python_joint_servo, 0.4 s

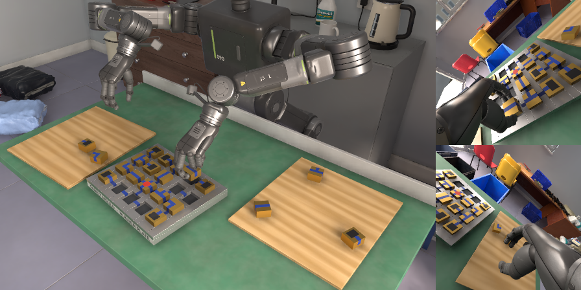R joints 106 32 -83 112 64 -88 74, 512 -63 141, 0 0 -100, 100 10 0, 38, tips 15 20 124, 24 74 125, 6 73 125, -10 40 66, -21 39 60. L joints -46 125 47 117 65 -51 70, 524 253 62, 0 -1 -100, -100 2 0, 30, tips 15 -24 124, 24 -70 125, 6 -70 125, -10 -43 56, -22 -42 51. Torso joints 183. Base. Camera 1071 874 704, -59 -57 -57, -69 72 0
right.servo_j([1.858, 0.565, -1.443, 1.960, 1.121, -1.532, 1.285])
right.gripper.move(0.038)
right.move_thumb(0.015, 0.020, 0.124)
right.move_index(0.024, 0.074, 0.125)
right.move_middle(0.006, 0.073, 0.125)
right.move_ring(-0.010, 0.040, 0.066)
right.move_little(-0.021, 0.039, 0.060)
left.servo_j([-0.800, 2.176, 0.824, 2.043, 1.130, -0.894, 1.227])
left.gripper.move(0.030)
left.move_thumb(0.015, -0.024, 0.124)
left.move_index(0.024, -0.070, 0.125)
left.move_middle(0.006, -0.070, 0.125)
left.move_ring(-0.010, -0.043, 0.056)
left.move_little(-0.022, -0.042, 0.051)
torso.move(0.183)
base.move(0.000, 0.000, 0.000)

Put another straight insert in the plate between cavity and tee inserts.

right.move_index(0.023, 0.073, 0.125)
right.move_middle(0.007, 0.074, 0.125)
left.servo_j([-0.829, 2.179, 0.814, 2.041, 1.088, -0.876, 1.256])
left.gripper.move(0.015)
left.move_thumb(0.018, -0.052, 0.115)
left.move_index(0.022, -0.056, 0.122)
left.move_middle(0.005, -0.056, 0.120)
left.move_ring(-0.010, -0.044, 0.056)
left.move_little(-0.021, -0.041, 0.051)
